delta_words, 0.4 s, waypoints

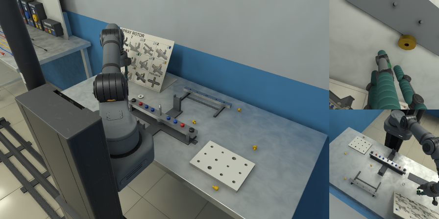R -259 747 1221, -1 100 0, -82 0 -58, 39. Base. Camera 777, -1 61 79, 100 1 0

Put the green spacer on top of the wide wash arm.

R down 9 tipaway 0 close 26 B500500500
